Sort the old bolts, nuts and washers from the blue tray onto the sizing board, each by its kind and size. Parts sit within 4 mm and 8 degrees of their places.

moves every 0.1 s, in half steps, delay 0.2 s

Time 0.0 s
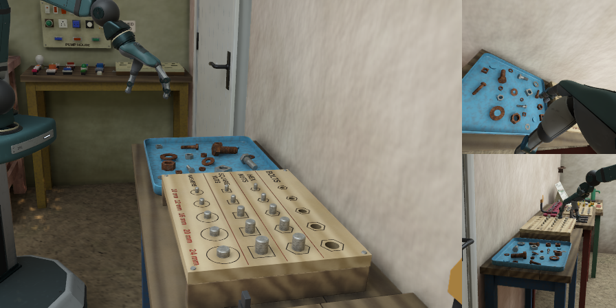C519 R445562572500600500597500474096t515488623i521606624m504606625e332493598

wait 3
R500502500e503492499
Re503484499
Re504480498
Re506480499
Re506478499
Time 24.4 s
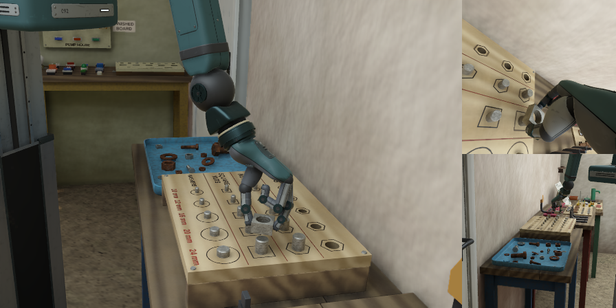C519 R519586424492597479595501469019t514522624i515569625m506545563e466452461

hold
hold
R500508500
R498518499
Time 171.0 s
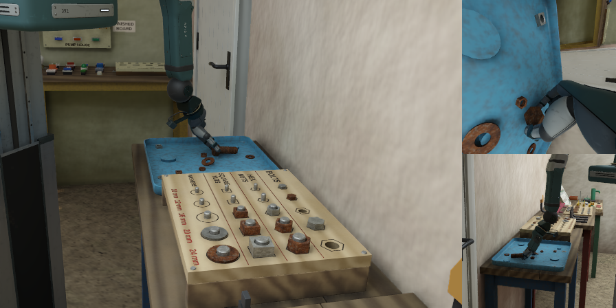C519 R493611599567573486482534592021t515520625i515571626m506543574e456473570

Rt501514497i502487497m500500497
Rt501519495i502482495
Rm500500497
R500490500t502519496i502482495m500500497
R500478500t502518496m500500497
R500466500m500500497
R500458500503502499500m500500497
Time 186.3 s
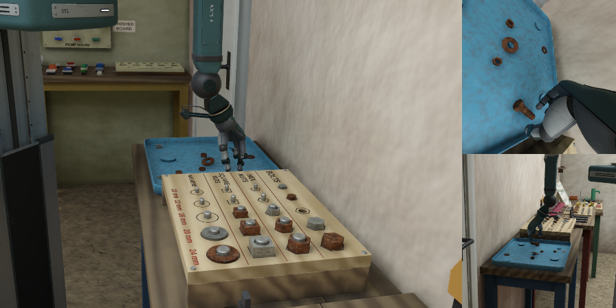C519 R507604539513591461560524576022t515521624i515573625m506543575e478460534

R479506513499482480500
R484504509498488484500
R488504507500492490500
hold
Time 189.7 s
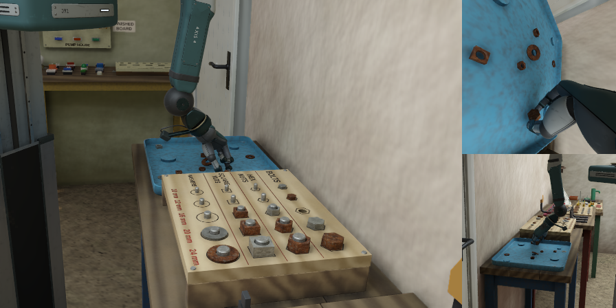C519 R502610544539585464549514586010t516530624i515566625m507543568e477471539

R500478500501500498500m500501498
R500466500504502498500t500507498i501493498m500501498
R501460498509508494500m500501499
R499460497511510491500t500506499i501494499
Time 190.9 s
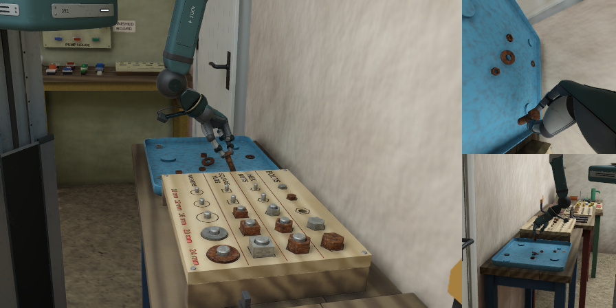C519 R502594543542585470557500582010t516530624i516565625m507545564e477460538

R502494494500502500500t500506498i500494498
R508486484503508502500t500507498i500493498m500500499
R515474471507516504500
R522462457508522506500
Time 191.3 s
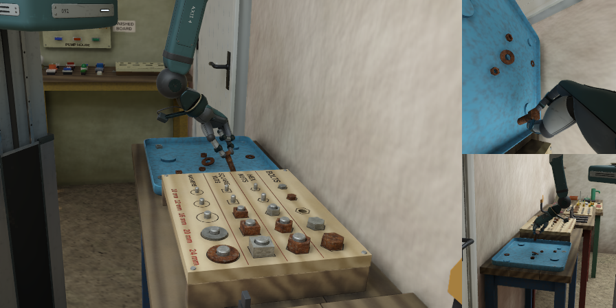C519 R502594543542585470558500582010t516530624i516565625m507545565e477460537

R529454447511528505500
R531450439513532506500
R532450435513534506500
R533456433513534506500
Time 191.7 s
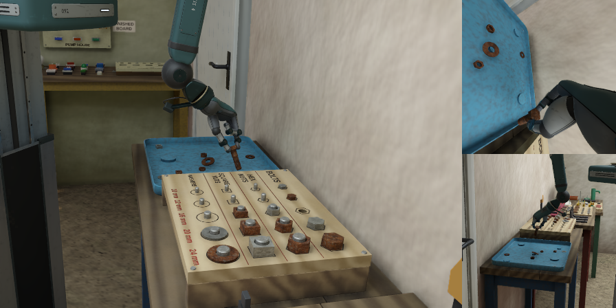C519 R506587535534589470570497572009t516530624i515565625m507545564e478451530

R533462433513534506500
R533468433513534506500
R533474433514534505500
R533480430514534505500
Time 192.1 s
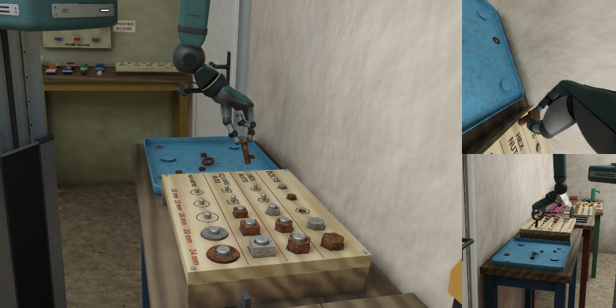C519 R513578522522593472585495552009t516530624i515565625m507545564e477441518

R534486429514532505500
R534492429514532505500
R534496429515534503500
R532496428515534503500
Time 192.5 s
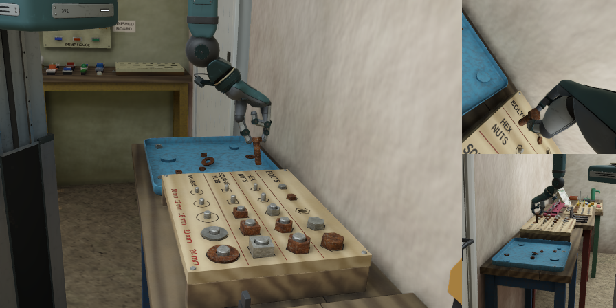C519 R520574508512597478596494529009t516530624i515565625m507545564e475436508

R532498428513532502500
R533498426513532502500
R534500424514534500500
R534498424516534501500
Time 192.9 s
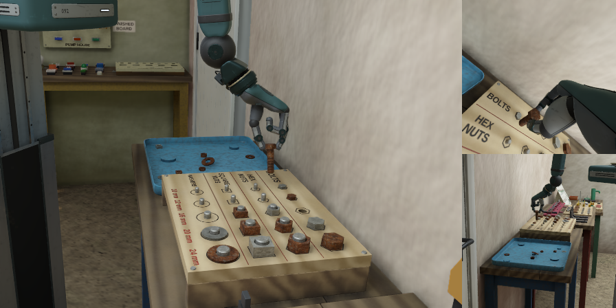C519 R527573494505599487600495504009t516530624i515565625m507545564e475437498

R534498424516532501500
R533498423514532500500
R530500426513530499500
R526500436513526499500
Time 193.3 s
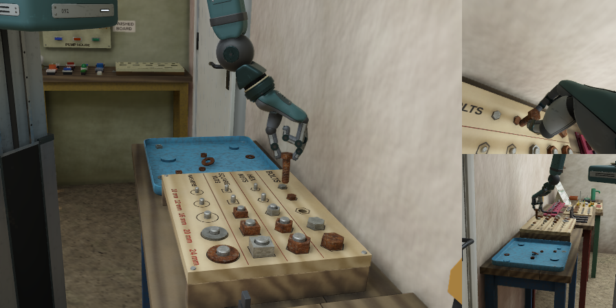C519 R534573479502600498598497479009t516530624i515565625m507545564e474439490

R521506451510520500500
R512516467506514499500
R505516482
R500508493500502500500
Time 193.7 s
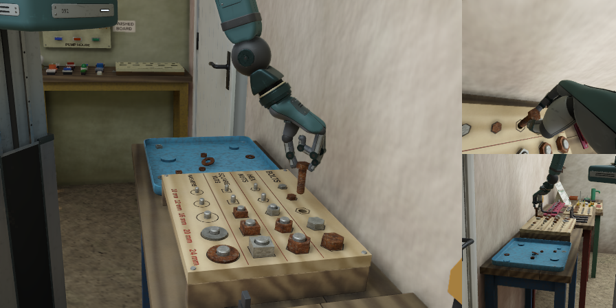C519 R541574466502600507592500460009t516530624i515565625m507545564e474443483

hold
hold
R500512500499500497500
R500524500
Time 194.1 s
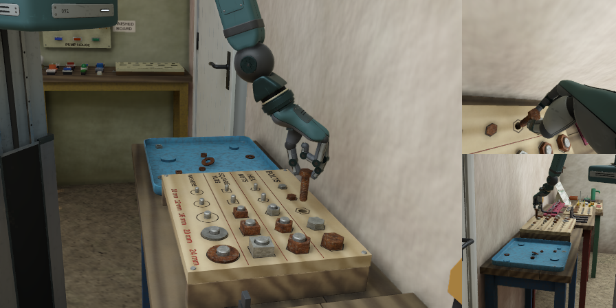C519 R541576464503600508590501457009t516530624i515565625m507545564e474446482

R500526500
R500522500
R500518500
R500514500
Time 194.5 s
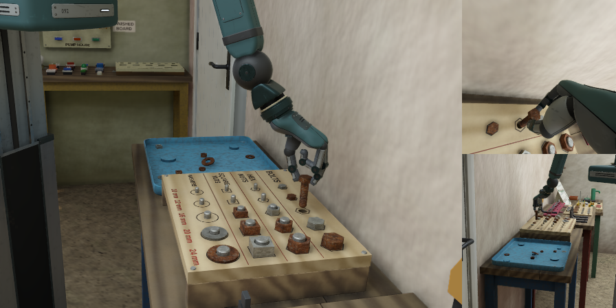C519 R541580464504600508590500457009t516530624i515565625m507545564e475449481

R500506500
hold
hold
R500516500
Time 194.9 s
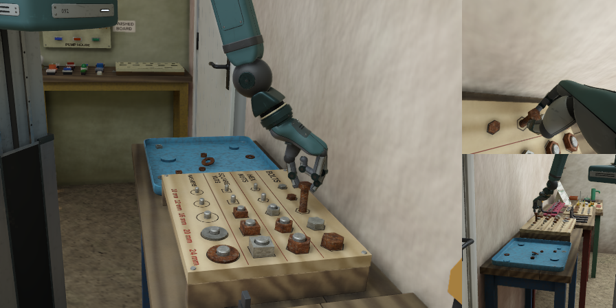C519 R542583464504600507590500457009t516530624i515565625m507545564e476452481

R500534500
R500542500497498501500
R500538500496494502500
R500530500493490503500
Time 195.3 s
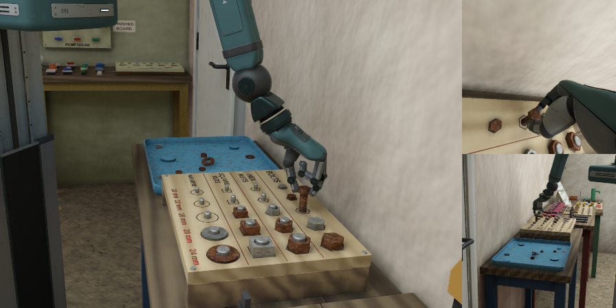C519 R542587464504600507590500457009t516530624i515565625m507545564e477455481

R502522501491488503500
R501514503491488503500
R502506501493490503500
R499502502496494502500
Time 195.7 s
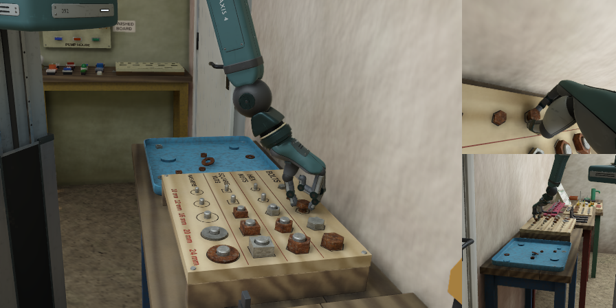C519 R542594464501600503593500463009t516530624i515565625m507545564e478462481

hold
hold
hold
Rt500504499i501496499
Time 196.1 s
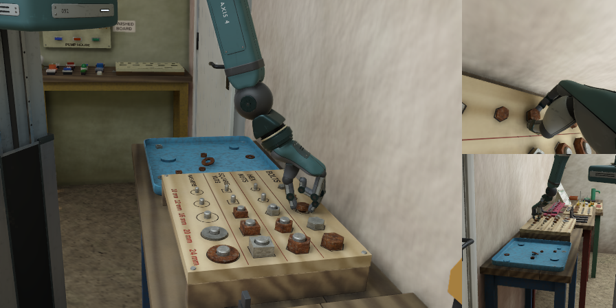C519 R542595464500600500595500468009t516530624i515565625m507545564e478462481

Rt501500500i500499500
Rt500498500i500502500
Rt500496500i500504500
Rt499493500i500507500m500500502
Rm500499506
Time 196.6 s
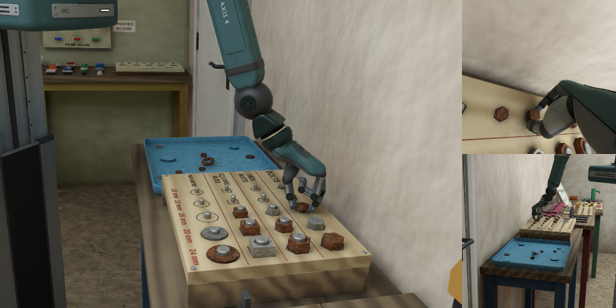C519 R542595464500600500595500468011t516529624i515566625m507545564e478462481

Ri500503500m500500506
Rt500498500m500500506
Rm500500505
hold
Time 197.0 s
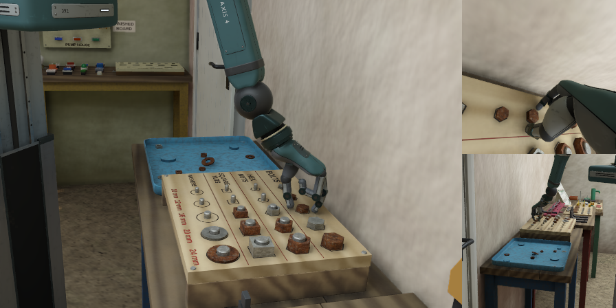C519 R542595464500600500595500468020t515522624i515572625m507544568e478462481

hold
R499486502m500500501
R498474511500498500500
R494478530500494500500
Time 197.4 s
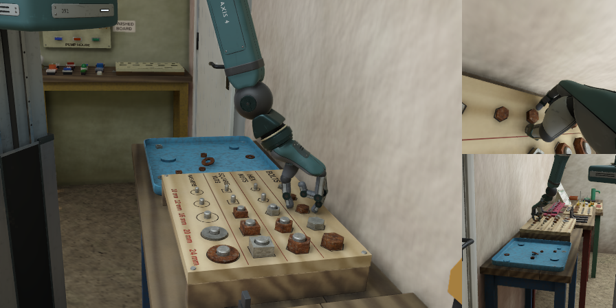C519 R542595464500600500595500468021t515522624i515572625m507544573e478462481

R490490551501490503500
R487496576501486503500
R482498594501484503500
R480500605501482503500
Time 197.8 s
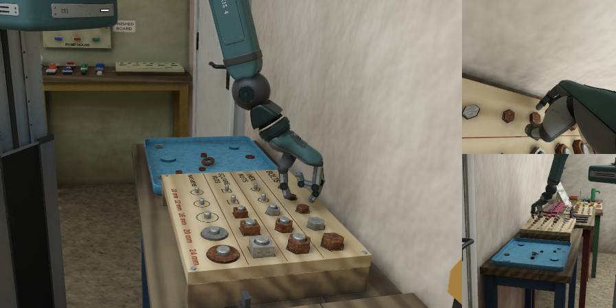C519 R540591470499600500596501472021t515522624i515572625m507544574e478457484

R481498610501480503500
R481500610502478504500
R480500612501478506500
R480500612501478503500
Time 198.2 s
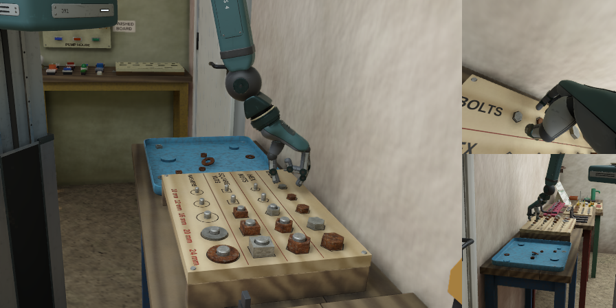C519 R536591491498600500599502485021t515522624i515572625m507544574e480454496

R480502612501478503500
R480506612499476504500
R480506612499476504500
R480508612501478503500
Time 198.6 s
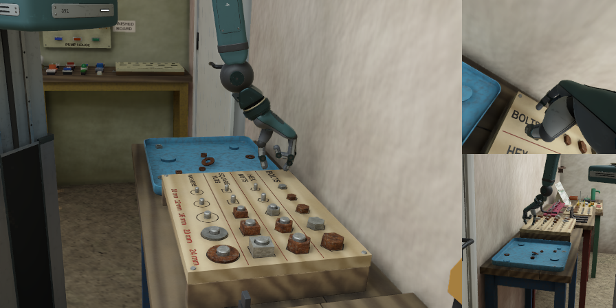C519 R531591514495600500600505502021t515522624i515572625m507544574e481452509

R480510612501478503500
R480512612499476504500
R480512612499476504500
R480514612501478503500
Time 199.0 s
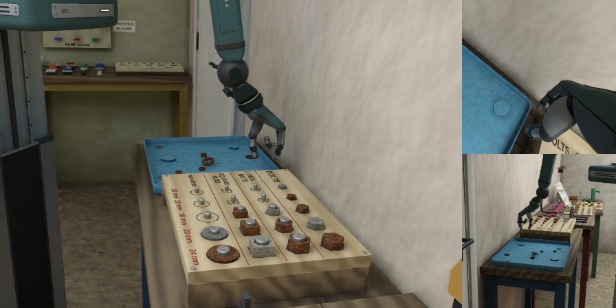C519 R527593537493600498598508519021t515522624i515572625m507544574e479453524

R480514612501478503500
R481514610501478503500
R480514612499478502500
R480514612498478503500
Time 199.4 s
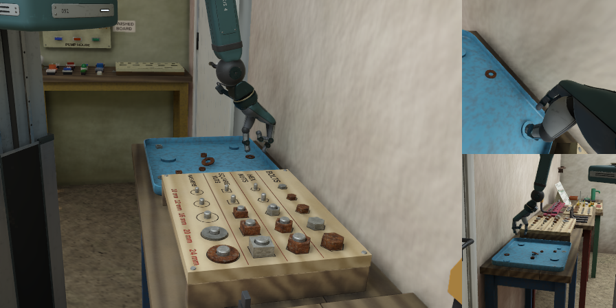C519 R522596560490599496593511535021t515522624i515572625m507544574e476457538

R480514607498480503500
R482518594499484502500
R487522576500486500500
R491532549500492500500
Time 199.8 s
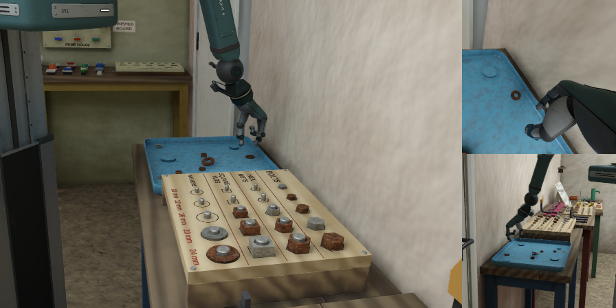C519 R518599582489599493586513550021t515522624i515572625m507544574e471462551

R494536523
R497524508500500500500
hold
hold
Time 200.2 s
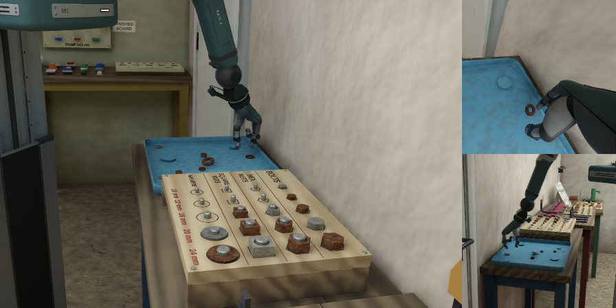C519 R516605593488599492582514556021t515522624i515572625m507544574e468470556

hold
R500512500
R500524500
R498526499
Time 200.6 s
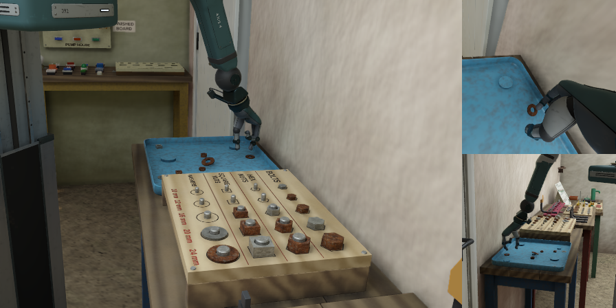C519 R516606594488599492582514556021t515522624i515572625m507544574e468471556

R496522499
R489514498
R482506495500498500500
R477500494
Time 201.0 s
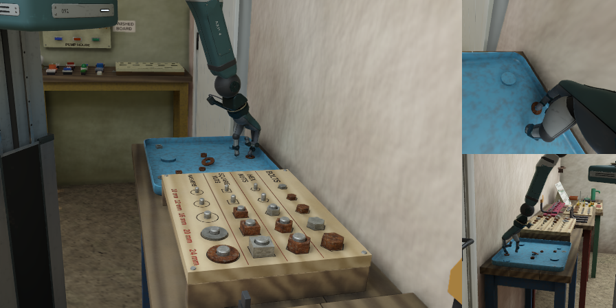C519 R516612594488599492582514556021t515522624i515572625m507544574e468476556

R476498493500498500500
R479490495
R485480497
R494472498
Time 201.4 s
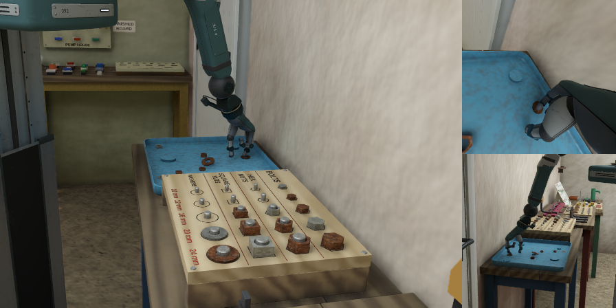C519 R511612592489599492581514557021t515522624i515572625m507544574e467475557

R498472499
R500482500
hold
hold
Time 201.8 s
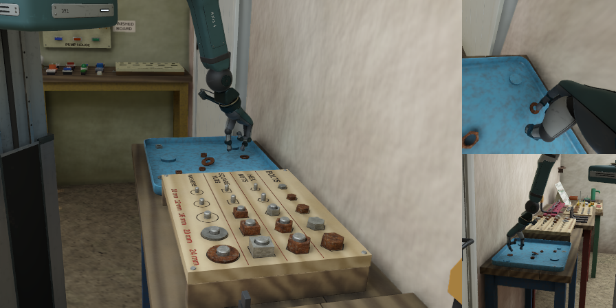C519 R510606592489599492581514557021t515522624i515572625m507544574e467469557

hold
R482498502498494499500
R462496506498486496500
R441492513496478495500
R424490516494472494500
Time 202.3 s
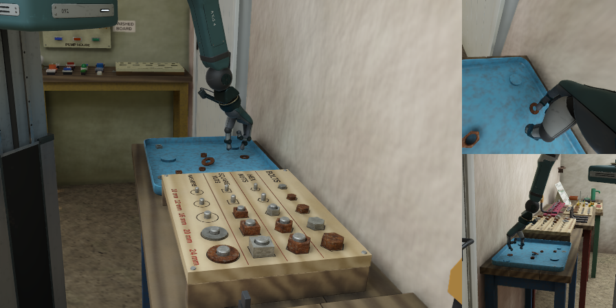C519 R508606592489599491580514558021t515522624i515572625m507544574e467468558

R413490518493468493500
R407490519493464493500
R407490519494464491500
R409490521496464492500
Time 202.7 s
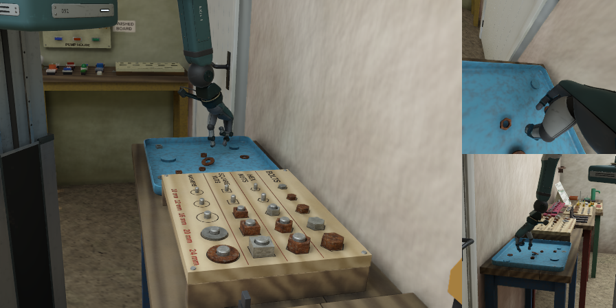C519 R494604595496599486568513572021t515522624i515572625m507544574e462463564

R409490521496464492500
R410490519496464492500
R414490519496464492500
R416490521496464492500
